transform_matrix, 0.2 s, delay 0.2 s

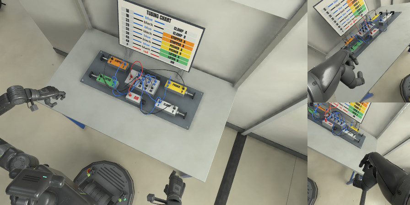R 361 -362 1023, -2 19 -98, 98 18 1, 12, tips 17 28 106, 17 67 108, 6 44 74, -10 40 66, -22 39 60. L 358 361 1028, -3 -18 -98, -98 18 0, 13, tips 17 -27 106, 17 -67 108, 6 -44 74, -10 -40 66, -21 -39 60. Base. Camera 319 -299 2094, 29 20 -93, 57 -82 0
right matrix: -0.174 0.984 -0.025 0.361 0.967 0.175 0.187 -0.362 0.188 0.009 -0.982 1.023; gripper: 0.012; thumb: 0.017 0.028 0.106; index: 0.017 0.067 0.108; middle: 0.006 0.044 0.074; ring: -0.010 0.040 0.066; little: -0.022 0.039 0.060
left matrix: -0.177 -0.984 -0.027 0.358 -0.968 0.179 -0.175 0.361 0.177 -0.005 -0.984 1.028; gripper: 0.013; thumb: 0.017 -0.027 0.106; index: 0.017 -0.067 0.108; middle: 0.006 -0.044 0.074; ring: -0.010 -0.040 0.066; little: -0.021 -0.039 0.060
base: 0.000 0.000 0.000

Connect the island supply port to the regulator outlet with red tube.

right matrix: -0.174 0.984 -0.029 0.360 0.968 0.176 0.180 -0.364 0.182 0.003 -0.983 1.022; gripper: 0.013; thumb: 0.017 0.027 0.106; little: -0.021 0.039 0.060
left matrix: -0.176 -0.984 -0.028 0.359 -0.968 0.178 -0.176 0.361 0.178 -0.004 -0.984 1.028; thumb: 0.017 -0.026 0.106; index: 0.017 -0.066 0.108; ring: -0.010 -0.040 0.065
